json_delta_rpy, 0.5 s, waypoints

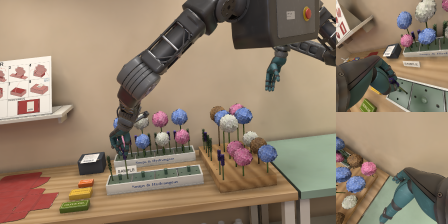R 250 -395 340, -25 49 -84, 77 -43 -48, 96, tips 15 -12 123, 21 106 124, 4 106 125, -13 107 122. L 539 327 163, 1 -2 -100, -100 -7 -1, 7, tips 15 -32 124, 24 -55 126, 6 -55 125, -10 -41 62. Base. Camera -635 1067 617, 74 -64 -21, -67 -74 -11

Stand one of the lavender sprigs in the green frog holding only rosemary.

{"right": {"position": {"x": 0.1, "y": 0.0, "z": -0.1}}, "left": {"position": {"x": 3.2, "y": 2.4, "z": -23.8}, "rotation": {"roll": -1.3, "pitch": -0.2, "yaw": 0.1}, "grip": 0.00, "thumb": {"thumb_x": 1.0, "thumb_y": -4.1, "thumb_z": -0.7}, "index": {"index_x": -1.0, "index_y": 2.4, "index_z": -0.9}, "middle": {"middle_x": -0.1, "middle_y": 0.0, "middle_z": -0.5}, "ring": {"ring_x": 0.0, "ring_y": 0.0, "ring_z": -0.1}}, "base": {"forward": -0.1, "left": -0.1, "turn_left": 0.0}}
